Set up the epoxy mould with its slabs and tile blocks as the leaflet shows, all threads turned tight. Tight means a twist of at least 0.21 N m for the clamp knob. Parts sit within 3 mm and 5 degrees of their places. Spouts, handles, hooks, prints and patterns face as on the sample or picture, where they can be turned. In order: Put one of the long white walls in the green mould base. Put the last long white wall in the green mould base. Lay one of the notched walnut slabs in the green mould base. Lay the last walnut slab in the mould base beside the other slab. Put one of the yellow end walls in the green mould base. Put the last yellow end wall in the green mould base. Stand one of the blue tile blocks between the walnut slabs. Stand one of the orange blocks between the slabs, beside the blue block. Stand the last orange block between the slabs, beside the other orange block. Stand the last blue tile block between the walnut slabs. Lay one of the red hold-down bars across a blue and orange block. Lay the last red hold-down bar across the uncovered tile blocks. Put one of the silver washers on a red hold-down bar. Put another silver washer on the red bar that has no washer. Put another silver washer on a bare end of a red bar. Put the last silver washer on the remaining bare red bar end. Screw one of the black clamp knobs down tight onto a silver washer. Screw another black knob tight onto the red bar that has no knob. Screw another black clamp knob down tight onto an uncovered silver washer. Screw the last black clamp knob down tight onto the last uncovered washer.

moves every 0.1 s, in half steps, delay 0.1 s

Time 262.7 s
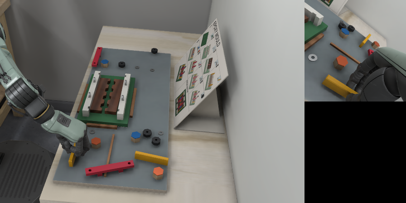C539 R448713438500600500599500489009t519540649i531567650m508568650r487548580e369651507

Rt501512497i499494499m500498499r500500496
Rt501512496i499493498m500496498
R500498500r500500496
R500480500t501511497m499495498r500500497
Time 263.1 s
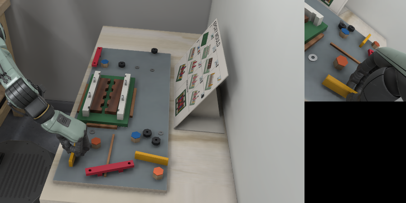C539 R448713438500600500599500489007t519542648i531567651m508568650r487548576e369651507

R500456500r500500497
R500428504500498500500r500501497
R503414514502494501500
R512424543502482501500r500501497
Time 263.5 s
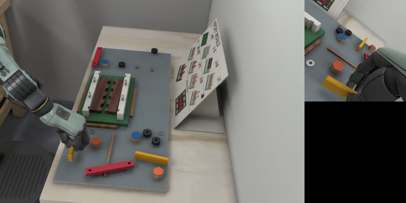C539 R448703438500600500599499490007t519541648i531566650m508568650r487549573e369651508

R519448574500468500500
R524474595500458500500t502511497r500501497
R526492602502454501500
R527500604502452501500
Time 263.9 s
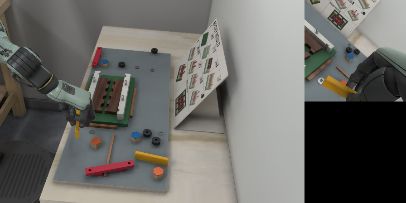C539 R452691455500600499599500515007t519541648i531566650m508568650r486550569e370652512

R528502602502452501500i498493497m500496498r500501499
R527500604504454500500
R527500604504454500500
R527502604502452501500
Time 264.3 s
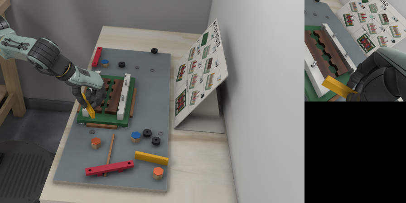C539 R457691475500600500589500545007t519541649i531566650m508568650r486551568e372652515

R527502604502452501500
R527500604503454499500
R527500604503454499500
R527500604503454499500
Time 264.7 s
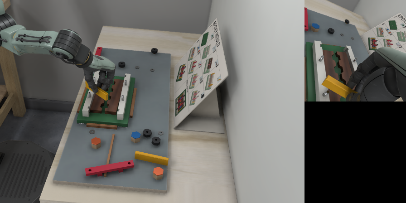C539 R463691498500600500568500573007t519541649i530566650m508568650r486551568e376652518

R527500604503454499500
R527500604503454499500
R525500604503454499500
R524506595503456499500
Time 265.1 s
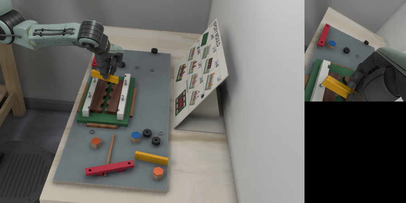C539 R469691523500600500535499594007t519541649i530566650m508568650r486551568e386649523

R521516581503464499500
R514526552502478501500
R506532524502490501500
R502524507503496499500
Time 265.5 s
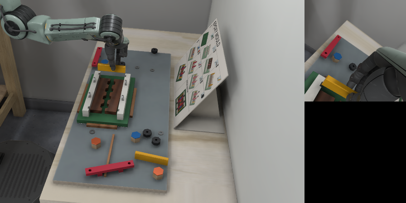C539 R473695538500600501513499599007t519541649i530566650m508568650r486551568e391647526

hold
R500500500
hold
hold
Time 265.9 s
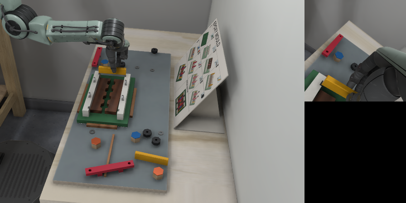C539 R473698538500600502511498599007t519541649i530566650m508568650r486551568e391647526

R498502499502502501500
R498506499503506499500
R498510499503504499500
R498512499
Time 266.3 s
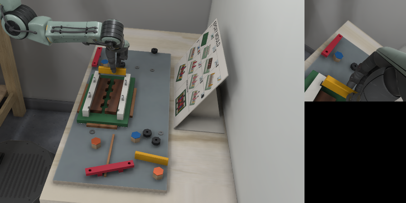C539 R473699539500600503514497599007t519541649i530566650m508568650r486551568e390648526

R500512500
R502512501
R500508500
R500502500
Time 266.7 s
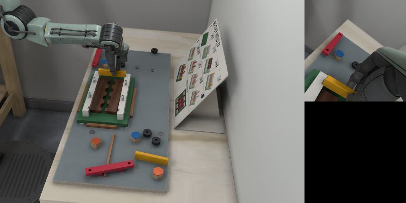C539 R473702539500600504514496599007t519541649i530566650m508568650r486551568e390648526

hold
hold
R500512500
R500524500502500501500
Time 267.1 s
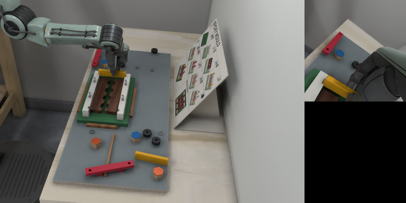C539 R473702539501600504514496599007t519541649i530566650m508568650r486551568e390648526

R500524500
R501518498t502508498i499494498m500497499
Rt501503499i500498499m500499499
R500500500t500499500i500501500m500501500
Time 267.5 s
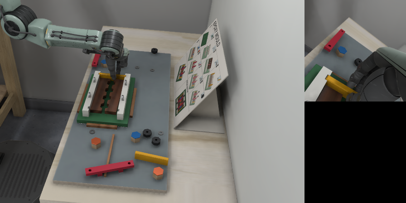C539 R473707538500600505514496599007t519541649i531566650m508568650r486551568e391648526

hold
Rt500499500i500501500m500501500
Ri500501500m500501500
Rt500497500i500503500m500503500
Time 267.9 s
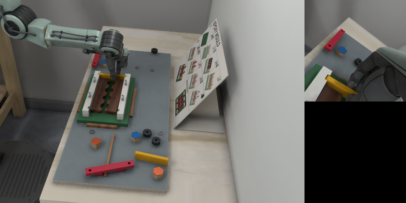C539 R473707538500600504514496599011t519539649i531568650m508570650r486551568e391648526

Rt500495500i500507500m500506500r500499503
Ri500508500r500498507
Rt500498500r500497508
Rt501501500i500502500r500498508
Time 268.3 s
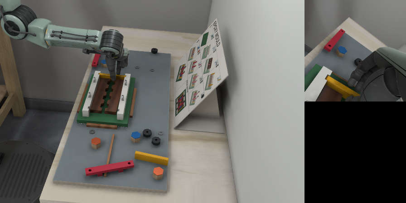C539 R473707539500600504514496599021t519535649i531575650m508575650r487550572e391648526

R500496500m500501500
R500478500r500500503
R499458497500502500500t500499500i500501500m500502500
R504448484500514500500i500502500r500500501
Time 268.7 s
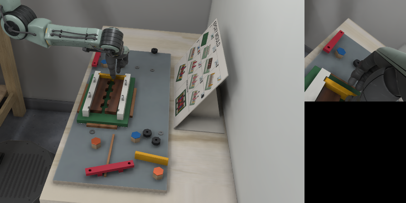C539 R473703538500600504514496599021t520536649i531576650m508576650r487548579e390648526

R512450468499530502500
R517468455499540502500
R518490447499546502500
R519500445501550503500
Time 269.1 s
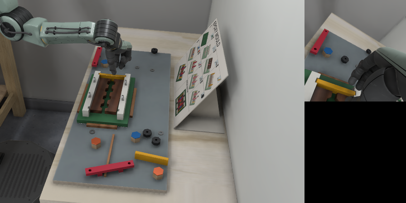C539 R476695531500600504538496593024t519535649i531578650m508578650r487548579e388648524

R520500446499550502500
R520500446497550501500
R520500446497550501500
R519502445499550502500
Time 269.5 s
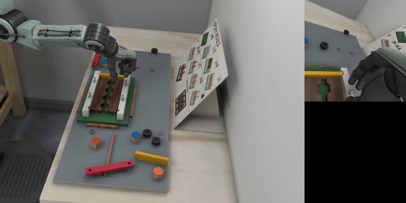C539 R481695517500600504573498568024t519535649i531578650m508578650r487548579e383650522

R519500445498550499500
R519500445498550499500
R520500446497550501500
R520500446497550501500
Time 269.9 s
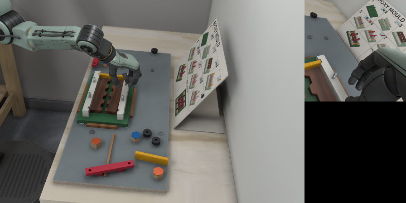C539 R484695506500600504592498540024t519535649i531578650m508578650r487548579e381651522

R520500446497550501500
R520500446497550501500
R520500446497550501500
R520500446497550501500
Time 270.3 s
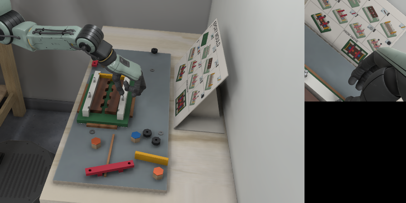C539 R489695494500600504600500502024t519535649i531578650m508578650r487548579e381651522

R520500446497550501500
R520500446496550500500
R520500446496550500500
R520500446497550501500
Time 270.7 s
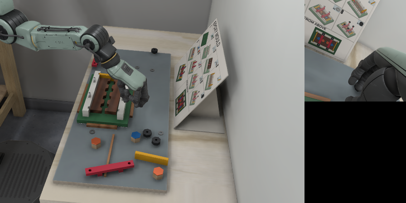C539 R493695481500600503593501464024t519535649i531578650m508578650r487548579e385649521

R520500446497550501500
R520500446497550501500
R520500448497550501500
R520498446497550501500
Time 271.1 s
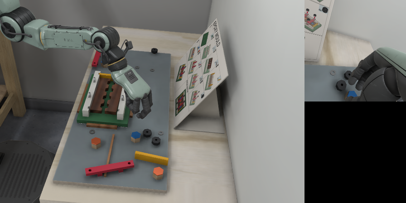C539 R498695468501600502569501428024t519535649i531578650m508578650r487548579e394645518

R521498450497546501500
R513500471497528501500
hold
hold
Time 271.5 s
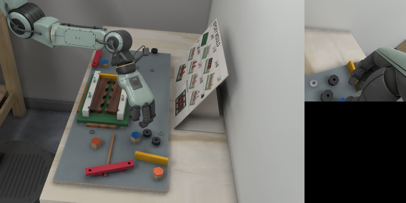C539 R501695460500600502552501414024t519535649i531578650m508578650r487548579e401640515

R499498502
hold
hold
hold
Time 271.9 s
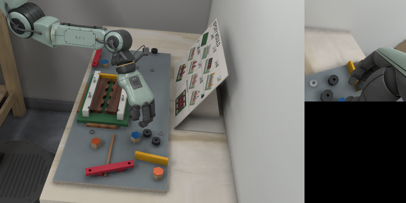C539 R501695461500600501552501415024t519535649i531578650m508578650r487548579e401640516

R500498500e503506499
Re503512499
Re503518499
Re503522499
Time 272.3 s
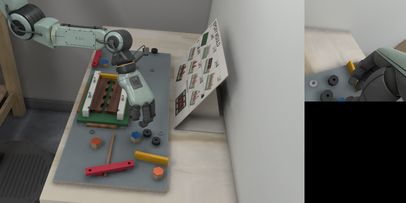C539 R501695461500600501552501415024t519535649i531578650m508578650r487548579e401641516

Re504526500
Re505528498
Re505530498
Re507532498
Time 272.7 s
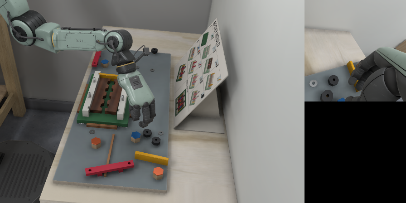C539 R501695461500600501552501415024t519535649i531578650m508578650r487548579e402647515

R500498500e508534497
Re510534497
Re510534497
Re510532497
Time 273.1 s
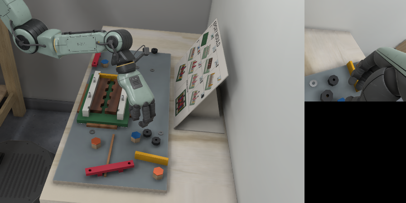C539 R501695461500600501552501415024t519535649i531578650m508578650r487548579e403655515

Re510530495
Re510530495
Re512530496
Re512530496
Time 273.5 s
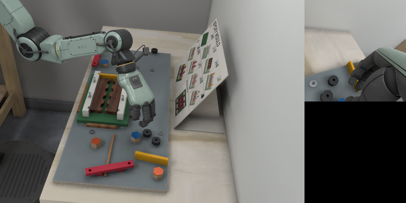C539 R501694461500600501552501415024t519535649i531578650m508578650r487548579e405662514

R500500500e512530496
Re512530496
Re513528494
Re513528494
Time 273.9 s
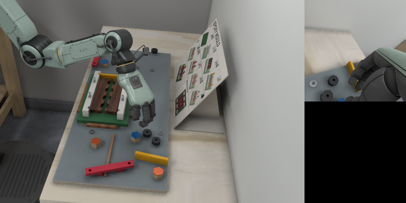C539 R501694461501600501552500415024t519535649i531578650m508578650r487548579e407669513

R500500500e515528495
Re515528495
Re515526495
Re512520496
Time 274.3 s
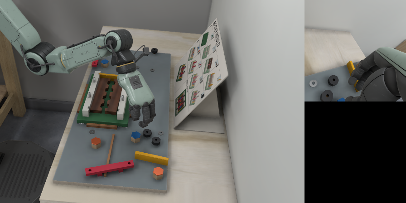C539 R501695461500600501552501415024t519535649i531578650m508578650r487548579e410675512

R500500500e510514497
Re507510498
R500502500
Re503504499
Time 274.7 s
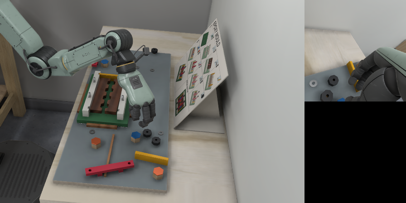C539 R501694461500600501552501415024t519535649i531578650m508578650r487548579e412679511

hold
hold
hold
R501502496500504500500
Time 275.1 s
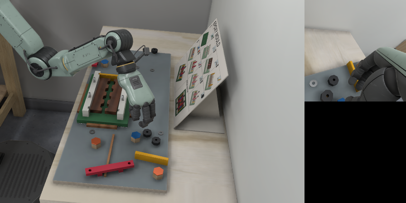C539 R501695461500600501552501415024t519535649i531578650m508578650r487548579e412680511

R507502477499522502500
R514502456499542502500
R520502446500550500500
R521500444498550499500
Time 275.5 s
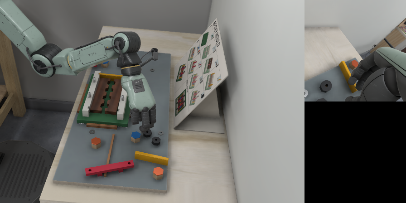C539 R504695453500600501528501404024t519535649i531578650m508578650r487548579e418673509

R518498447497548501500
R516500451497544501500
R516504457498538499500
R513508464498534499500
